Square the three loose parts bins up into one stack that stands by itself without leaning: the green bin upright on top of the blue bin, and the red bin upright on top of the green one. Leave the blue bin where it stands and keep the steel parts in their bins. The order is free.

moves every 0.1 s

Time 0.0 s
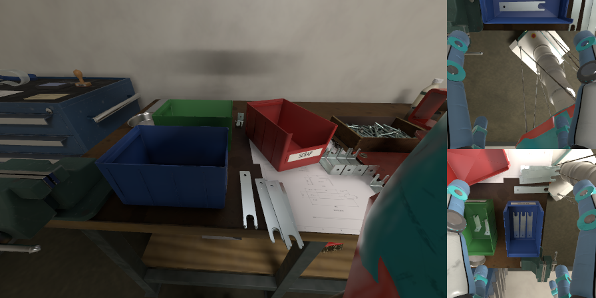C535 R525471315500600500426499433126t500427623i572500623m500572623r428500623e597421308 L467486288500600500574500567126t500573623i573500623m500427623r427500623e417436235 E458535

R501499499 L500499499
E506490
E520469
E535447
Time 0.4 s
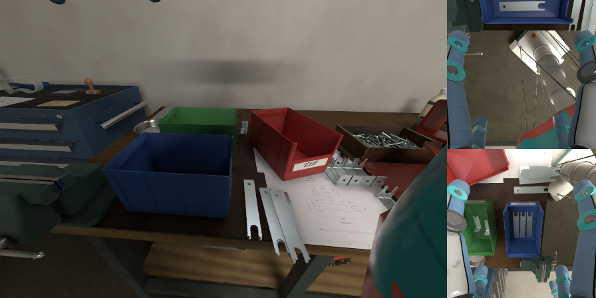C533 R527472314500600500424499435126t500427623i572500623m500572623r428500623e599422305 L469487288500600500576500565126t500573623i573500623m500427623r427500623e417437237 E459533

E540440
E531453
hold
hold
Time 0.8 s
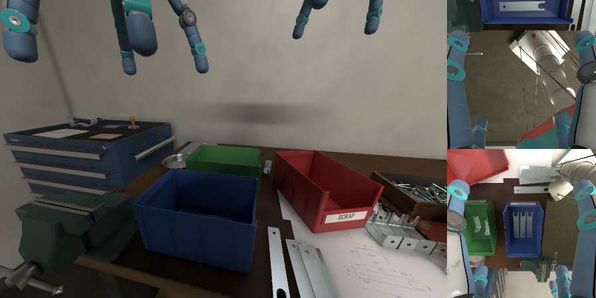C520 R540477308500600500415499447126t500427623i572500623m500572623r428500623e610427289 L478492291500600500585500553126t500573623i573500623m500427623r427500623e419443248 E468520

hold
hold
hold
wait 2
R500499500
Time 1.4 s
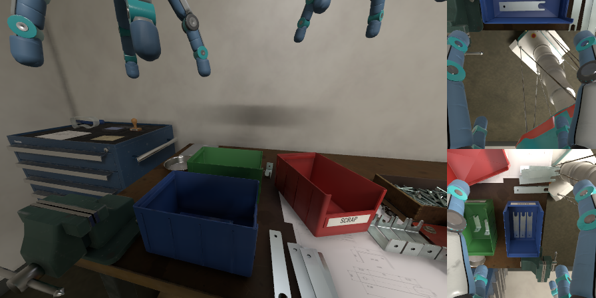C520 R540477308499600500415499447126t500427623i572500623m500572623r428500623e610427288 L478492291500600500585500553126t500573623i573500623m500427623r427500623e419443248 E468520

R501498501500500501500
R502498504500500502500
R504498506501500503500e505504499
R505499508501500503500e507505498
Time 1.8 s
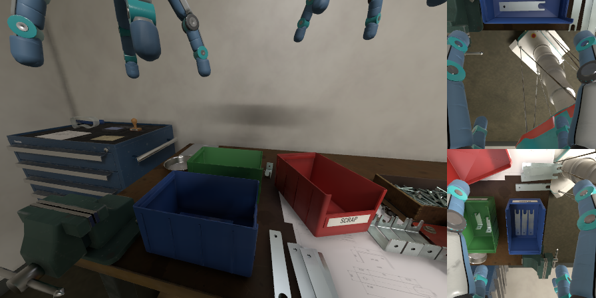C520 R541477310496600500415497447126t500427623i572500623m500572623r428500623e612429288 L478492291500600500585500553126t500573623i573500623m500427623r427500623e419443248 E468520

R505499509500500504500e509507499
R506499512500500506500e511510500
R507499515501499507500e512513501 L501498500
R508501516501499507500e512515502
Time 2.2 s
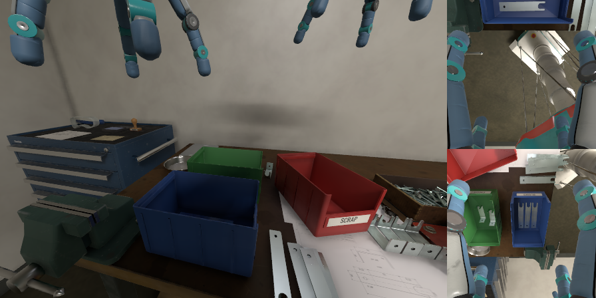C520 R543477316487599501416489446126t500427623i572500623m500572623r428500623e616433288 L478492291500600500585500553126t500573623i573500623m500427623r427500623e420443248 E468520

R508503517500498507500e512516503
R507504518500498508500e512518505
R506506519500497508500e512521506
R505508519500496508500e510523508
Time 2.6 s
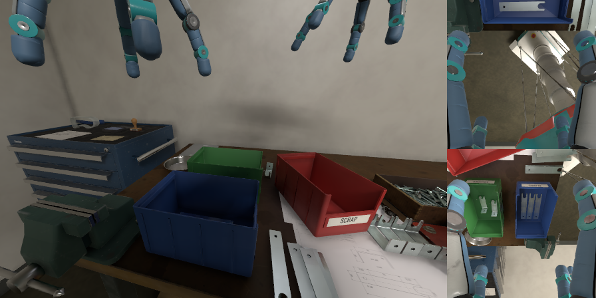C520 R546480324475597500420479443126t500427623i572500623m500572623r428500623e621441290 L478492291500600500585500553126t500573623i573500623m500427623r427500623e420443248 E468520

R502511520500495509500e508524510
R499514519501493509500e506525514
R495516519501492508500e503527516
R492518518500491507500e499525518
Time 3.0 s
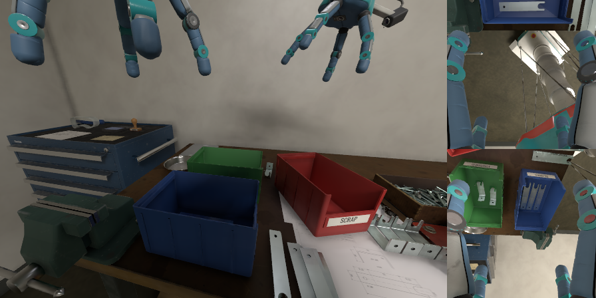C520 R544486333463593496431469435126t500427623i572500623m500572623r428500623e624452296 L478492291500600500585500553126t500573623i573500623m500427623r427500623e420443248 E468520

R486520516501489506500e494523520
R482523515501488505500e491522521
R478523513501487505500e487519522
R474523510502486504500e482517524
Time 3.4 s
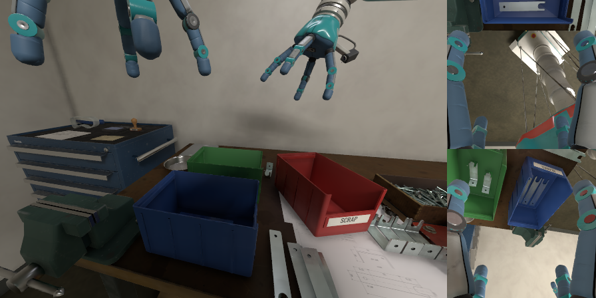C520 R535497340457589490447465423126t500427623i572500623m500572623r428500623e620462306 L478492291500600500585500553126t500573623i573500623m500427623r427500623e420443248 E468520

R470524507503484502500e480516524
R468524505504483501500e474510525
R466523503505482500500e473506523
R467521500506482498500e470503522
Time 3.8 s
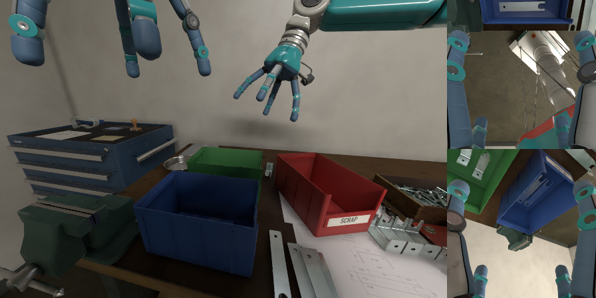C520 R521508342460590484470470409126t500427623i572500623m500572623r428500623e609467317 L478492291500600500585500553126t500573623i573500623m500427623r427500623e420443248 E468520

R467520498507481497500e467500521
R469518498508481496500e467495518
R472517498509481495500e465492516
R475515498509481494500e465487513
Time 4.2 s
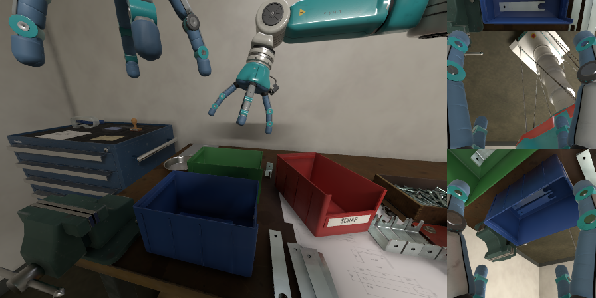C520 R508516342471594485497483401126t500427623i572500623m500572623r428500623e594465325 L478492291500600500585500553126t500573623i573500623m500427623r427500623e420443248 E468520

R478513498510482493500e467486510
R481511500511483493500e468484507
R485509502510484492500e469484505
R488506504510485492500e472481502
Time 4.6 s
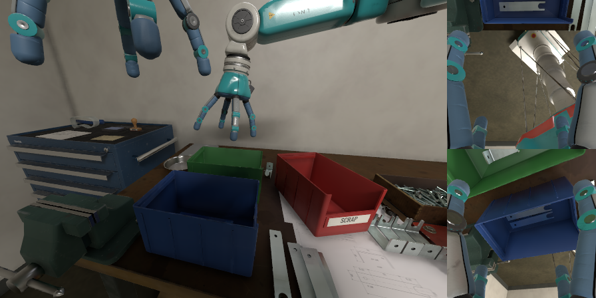C520 R500521343485599494521497402126t500427623i572500623m500572623r428500623e579459329 L478492291500600500585500553126t500573623i573500623m500427623r427500623e420443248 E468520

R491504505511485492500e474481500
R493501506511487492500e475483499
R495499508510489493500e479482497
R497498508509490493500e482484496
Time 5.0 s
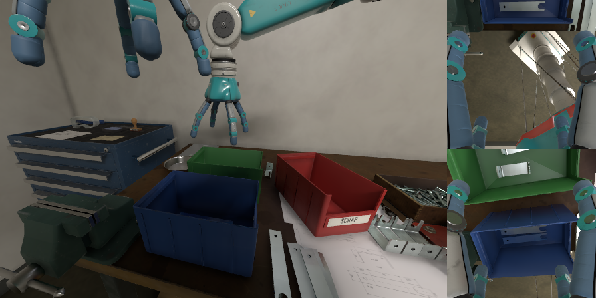C520 R497523346496600508540509409126t500427623i572500623m500572623r428500623e568450328 L478492291500600500585500553126t500573623i573500623m500427623r427500623e420443248 E468520

R499497508508491494500e484486496
R499496507507492494500e486488496
R499495506506494495500e489489496
R500496505505496496500e491492497
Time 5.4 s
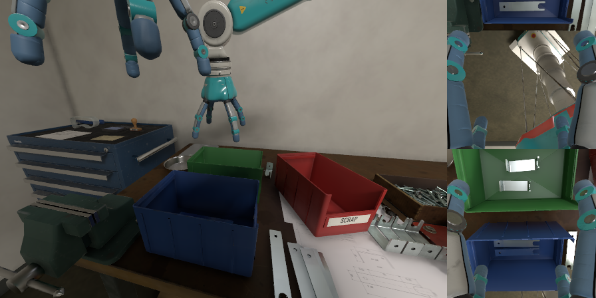C520 R497522350504598518551514415126t500427623i572500623m500572623r428500623e562445326 L478492291500600500585500553126t500573623i573500623m500427623r427500623e420443248 E468520

R500497503503497498500e495494498
R501498501502498499500
R501498500
hold
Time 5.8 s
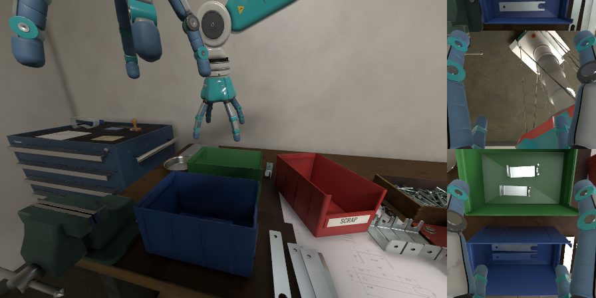C520 R497522351505598520553515417126t500427623i572500623m500572623r428500623e560443326 L478492291500600500585500553126t500573623i573500623m500427623r427500623e420443248 E468520

hold
hold
hold
R501498499
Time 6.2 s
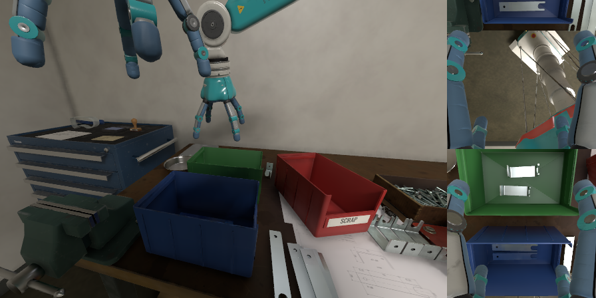C520 R497521351505598520553515416126t500427623i572500623m500572623r428500623e560443326 L478492291500600500585500553126t500573623i573500623m500427623r427500623e420443248 E468520

R501497498
hold
R501498499
hold
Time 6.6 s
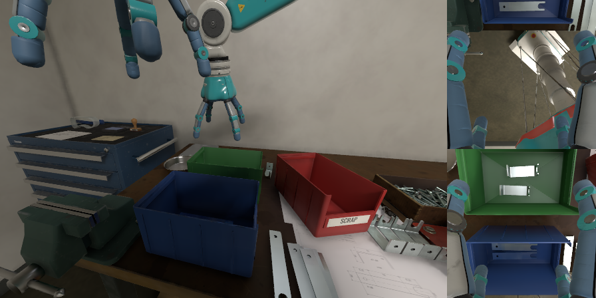C520 R497521351505598520553515416126t500427623i572500623m500572623r428500623e561443326 L478492291500600500585500553126t500573623i573500623m500427623r427500623e420443248 E468520

Rt500503500i497500500m500497500r503500500 L499499499
R500504499t500512500i489500500m500489500r511500500 L491499498
R500509499i489500500m500488500r512500500 L480499498
R500511499t500510499i490500499m500490499r510500499 L471499498
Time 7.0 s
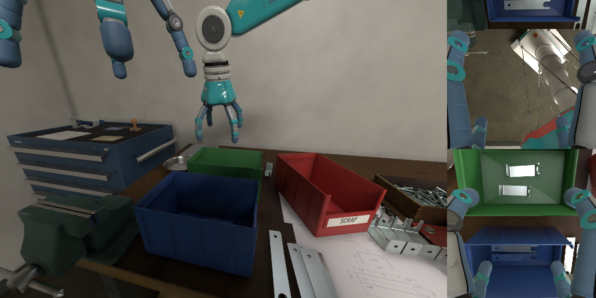C520 R497524351505598520553515416109t500439623i562500624m500561624r439500624e560444326 L472492291501600500585500553126t500573623i573500623m500427623r427500623e416443247 E468520

R500512499t500507499i490500499m500490499r510500499 L466499498
R501512499t500505500i489500500m500489500r511500500 L466499498
R501511499t500505500i488500500m500488500r512500500 L466499497
R500511499t500506500i488500500m500488500r512500500 L466499497
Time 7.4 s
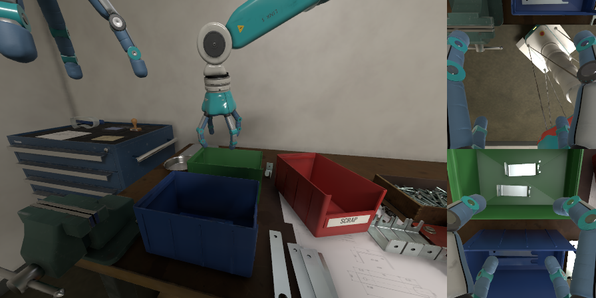C520 R497530351505598520553515416089t500446623i549500623m500548623r452500623e559447327 L457493291501600500585499553126t500573623i573500623m500427623r427500623e405445242 E468520

R500511499t500507500i488500500m500488500r512500500 L466498498
R501511499t500508500i488500500m500488500r512500500 L465499498
R501511499t500509500i488500500m500488500r512500500 L465499498
R501511499t500509500i488500500m500488500r512500500 L466499497
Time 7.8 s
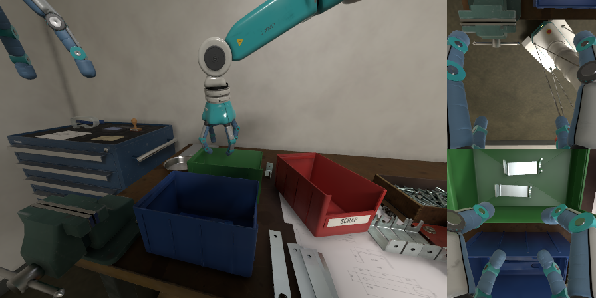C520 R497535351505598520553515416064t500456623i535500623m500534623r466500623e558450328 L441493290501600500585499553126t500573623i573500623m500427623r427500623e396446235 E468520

R500511499t500512500i493500500m500495500r505500500 L466498497
R500512499t500512500i495500500m500495500r505500500 L466498498
R501511499t500512500i496500500m500496500r504500500 L466499498
R501511499t500505499i489500497m500489497r511500497 L466499498
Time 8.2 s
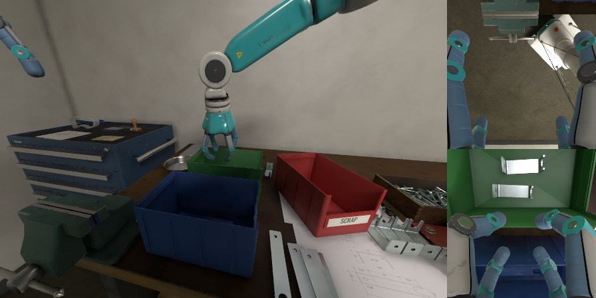C520 R497540351505598520553515416046t500469623i528500623m500529623r471500623e557453329 L428492290501600500585499553126t500573623i573500623m500427623r427500623e389448229 E468520

R501510499t500502500i498500500m500498500r502500500 L466499498
R500505499t500506498i492500497m500492497r508500497 L471498498
R500501499t500516494i481500491m500481491r519500491 L477498497
Rt500501500i500500501m500499500r501500500 L487499498
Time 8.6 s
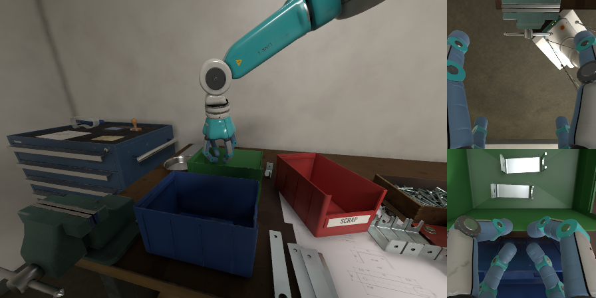C520 R497544351505598520553515416026t500478621i517500620m500517620r483500620e556455329 L414492289501600500585499553126t500573623i573500623m500427623r427500623e384450224 E468520

Rt500496503i509500504m500509504r491500504 L496499499
Rm500513505r487500505
Rt500497501
Rt500499500
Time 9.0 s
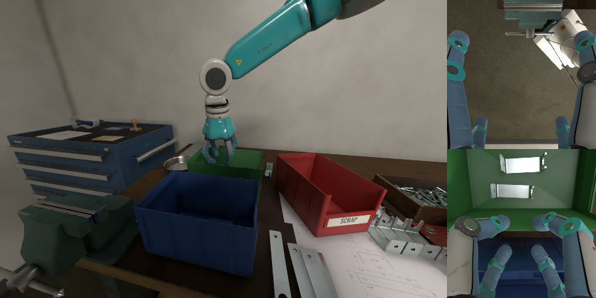C520 R497544351505598520553515416038t500474623i525500623m500525623r475500623e556455329 L413493289501600500585499553126t500573623i573500623m500427623r427500623e384450223 E468520

hold
Ri501500500 L502498499
L502497498
L502497498
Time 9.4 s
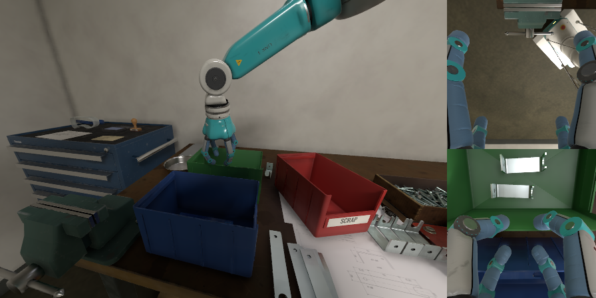C520 R497544351505598520553515416039t500474623i526500623m500526623r474500623e556455329 L414492289501600500585499553126t500573623i573500623m500427623r427500623e384450223 E468520

hold
hold
R501511500t500503500i497500500m500498500r502500500e496506501
R501525500t500505500i494500500m500496500r504500500e492513502
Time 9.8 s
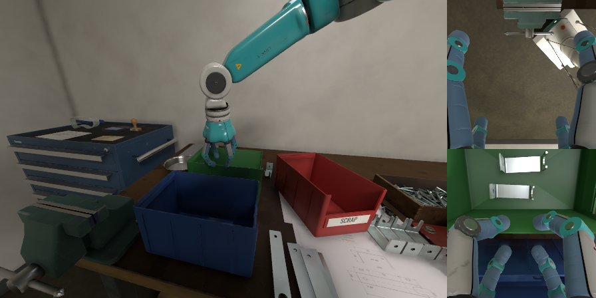C520 R497547351505598520553515416037t500475623i525500623m500525623r475500623e555456330 L414492289501600500585499553126t500573623i573500623m500427623r427500623e384450223 E468520

R501536500t500505500m500496500r504500500e489520503
R501539499t500505500i494500500m500495500r505500500
R501533499t500505500i494500500m500495500r505500500
R501522499t500505500i494500500m500495500r505500500
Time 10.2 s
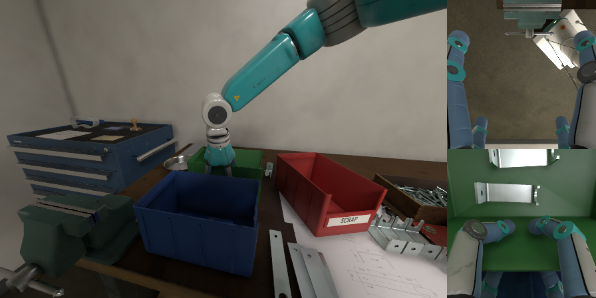C520 R497561351505598520552515416026t500481623i519500624m500521623r479500623e551465331 L414492289501600500585499553126t500573623i573500623m500427623r427500623e384449223 E468520

R500511499t500505500i494500499m500495500r505500500
Rt500505500i494500499m500495500r505500500
Rt500505500i494500500m500495500r505500500
R501498499t500505500i499500500m500495500r505500500
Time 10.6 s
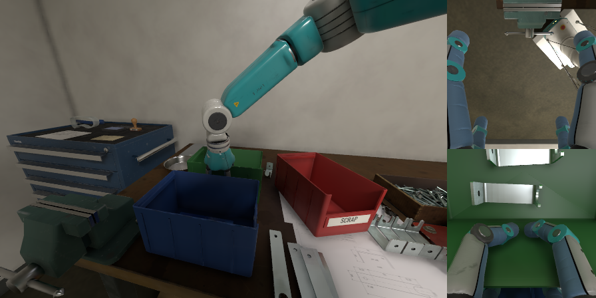C520 R497565351505598521553515416014t500487624i513500624m500514623r486500623e550467331 L414492289501600500585499553126t500573623i573500623m500427623r427500623e384449223 E468520

Rt500500499m500495500r505500500
Rt500499499i501500499m500495500r505500500
Rm500495500r505500500
Rm500494500r506500500
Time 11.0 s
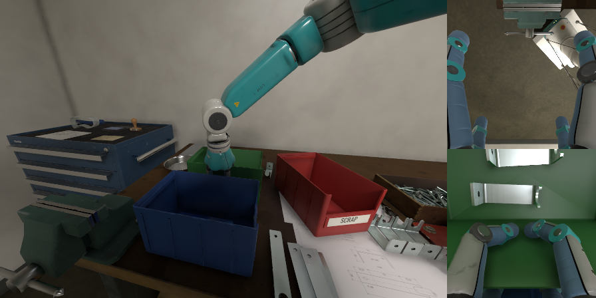C520 R497565351505598521553515416009t500487623i514500623m500509624r491500624e550467331 L414492289501600500585499553126t500573623i573500623m500427623r427500623e384450223 E468520

Rm500494499r506500499
Ri499500500m500498499r502500499
Rt500507497i490500495m500489493r511500493
Rt500513493i481500489m500481486r519500486
Rt500513492i481500488m500479485r521500485
Rt500512493i482500489m500480486r520500486
Rt500511494i483500490
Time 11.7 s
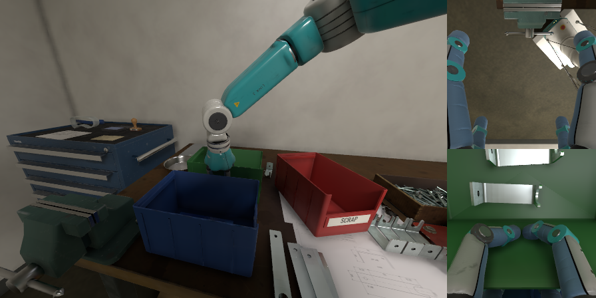C520 R497565351505598520553515416004t500489622i511500622m500507623r493500623e550467331 L414492289501600500585499553126t500573623i573500623m500427623r427500623e384450223 E468520

R500497499500500500500
R500493499502500500500
R500485499505500499500
R500473499506500499500
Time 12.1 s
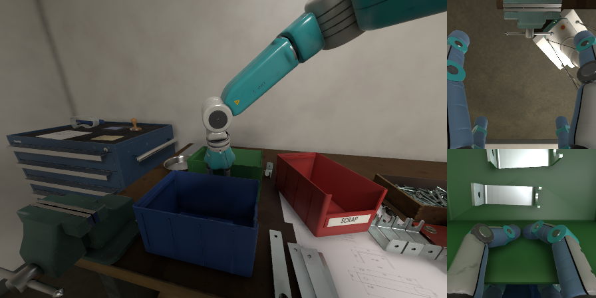C520 R497563351505597523553516417004t500489622i511500622m500507623r493500623e550465331 L414492289501600500585499553126t500573623i573500623m500427623r427500623e384449223 E468520

R500461499505500499500t500512492i481500488m500479485r521500485
R500453499504500499500t500514491i479500486m500476482r524500482
R500451499t500516490i476500484m500474480r526500480e508470494
R500452499t500517489i475500483m500473479r527500479e508472493
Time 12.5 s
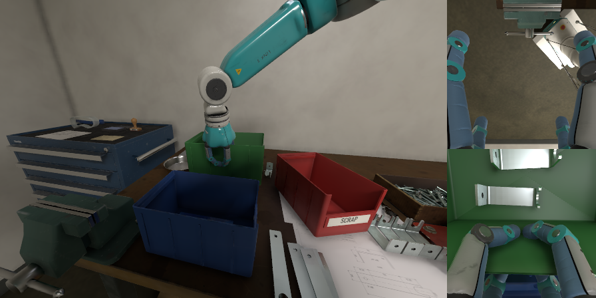C520 R497545351506596527553519417004t500489622i511500622m500506623r494500623e554454329 L414492289501600500585499553126t500573623i573500623m500427623r427500623e384449223 E468520

R500453500e509475493
R501460500e508481494
R500470499e505486495
R500481499e502491497
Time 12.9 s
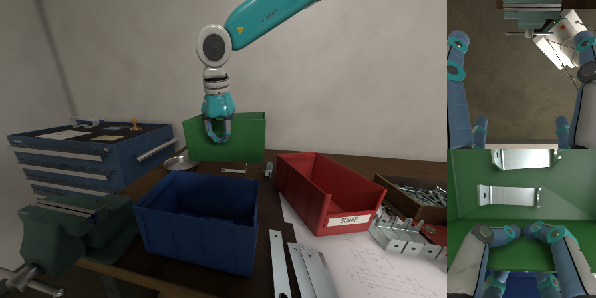C520 R497530351506596527553519417004t500489622i511500622m500506623r494500623e558445326 L414492289501600500585499553126t500573623i573500623m500427623r427500623e384450223 E468520

R500490499 L500498499
hold
hold
R500497499502500500500
